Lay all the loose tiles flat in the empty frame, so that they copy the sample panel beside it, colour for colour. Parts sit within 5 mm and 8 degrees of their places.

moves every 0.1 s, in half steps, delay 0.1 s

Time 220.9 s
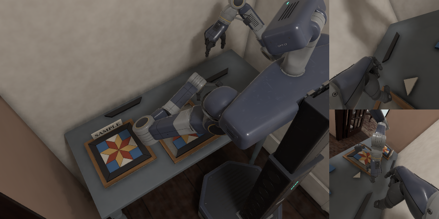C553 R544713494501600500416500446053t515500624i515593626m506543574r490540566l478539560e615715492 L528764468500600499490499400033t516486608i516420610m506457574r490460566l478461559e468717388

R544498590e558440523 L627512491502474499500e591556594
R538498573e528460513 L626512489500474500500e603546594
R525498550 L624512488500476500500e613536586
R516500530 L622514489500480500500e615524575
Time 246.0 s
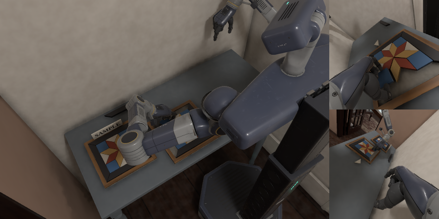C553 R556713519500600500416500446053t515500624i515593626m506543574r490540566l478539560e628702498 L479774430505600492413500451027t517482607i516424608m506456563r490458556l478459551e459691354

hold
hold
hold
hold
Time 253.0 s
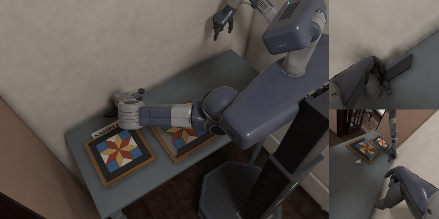C553 R556713519500600500416500446053t515500624i515593626m506543574r490540566l478539560e628702498 L424781464500600501551501414014t517474606i518435607m506456571r490460563l479461557e457683382

L503498501m500500497r500500497l500500498e500510496
L503494501m500500497r500500497l500500498e500510494
L503484501i501506498m500500497l500500498e499504492
L503478503m500500497r500499497l500499498e499502492
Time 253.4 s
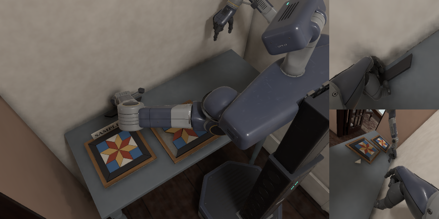C553 R556713519500600500416500446053t515500624i515593626m506543574r490540566l478539560e628702498 L424781464501600500551499414013t518474607i518434607m506456567r490460559l479460554e456683381

L503480503
Lm500499498l500499498
hold
Lm500499498r499499499l500499499
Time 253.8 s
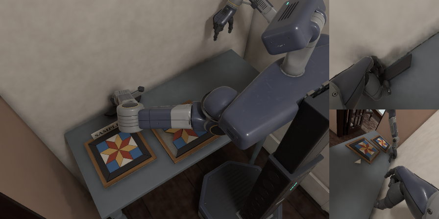C553 R556713519500600500416500446053t515500624i515593626m506543574r490540566l478539560e628702498 L424778464501600500551499414014t518474607i517434608m506456564r490459557l478459552e456683379

L503492501
L508478499e499496492
L521462494t499493497r500498499e497484482
L556460484500502500500e498472467
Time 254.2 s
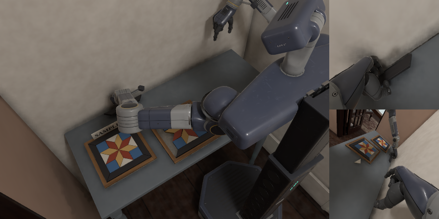C553 R556713519500600500416500446053t515500624i515593626m506543574r490540566l478539560e628702498 L425776464501600500551499414014t518473607i517434608m506455563r490458556l478458551e456682378

L591466475e499478458
L614478468501502497500
L624492467
L626500466501502497500
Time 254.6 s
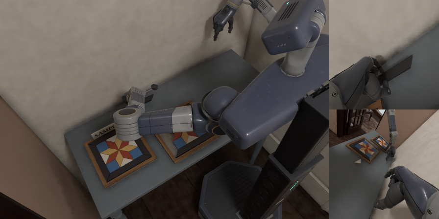C553 R556713519500600500416500446053t515500624i515593626m506543574r490540566l478539560e628702498 L445770459501600500550500413014t517473607i517434608m506455562r490457556l478458551e456678369

L624500467
L620498468501502497500e507544474
L616500468e507542485
L602506471e507544495
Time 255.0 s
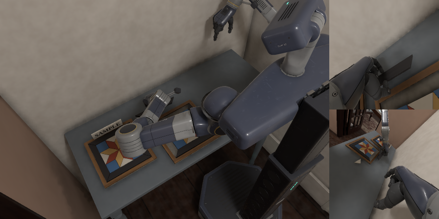C553 R556713519500600500416500446053t515500624i515593626m506543574r490540566l478539560e628702498 L471770452503600502549500413014t517473607i517434608m506455562r490457556l478458551e458687359

L585510477500502500500
L556516485
L531518491499502498500
L513512495
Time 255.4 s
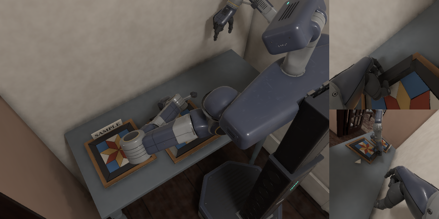C553 R556713519500600500416500446053t515500624i515593626m506543574r490540566l478539560e628702498 L487773448502600502549500413014t517473607i517434608m506455562r490457556l478458551e460697358

hold
hold
hold
hold
L504502499500496500500
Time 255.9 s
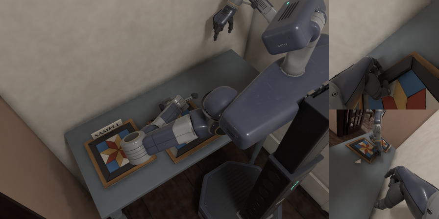C553 R556713519500600500416500446053t515500624i515593626m506543574r490540566l478539560e628702498 L488774447503600502548500412014t517473607i517434608m506455562r490457556l478458551e460699358

L503506497502492499500
L503506497
L501504497
L503502497
